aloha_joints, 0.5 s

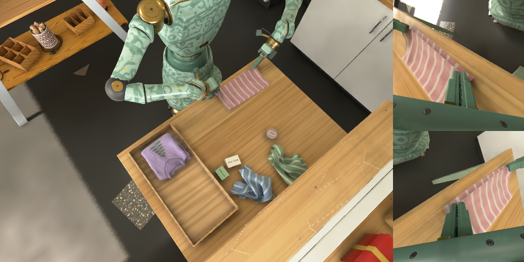R joints 85 63 -92 126 -99 49 -130, 417 -123 31, 0 67 -74, 18 73 66, 2. L joints 57 56 -59 125 -114 69 -134, 427 114 29, 0 -66 -75, -18 74 -65, 2. Torso joints 178. Base. Camera 815 -543 1011, -28 20 -94, 61 79 -1
[1.001, 0.983, -1.029, 2.176, -1.993, 1.208, -2.341, 0.02, 1.479, 1.101, -1.606, 2.207, -1.732, 0.859, -2.263, 0.02, 0.178, 0.000, 0.000, 0.000]

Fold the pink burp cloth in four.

[0.996, 0.985, -1.054, 2.233, -2.117, 1.187, -2.284, 0.17, 1.479, 1.098, -1.628, 2.266, -1.910, 0.840, -2.144, 0.20, 0.178, 0.000, 0.000, 0.000]
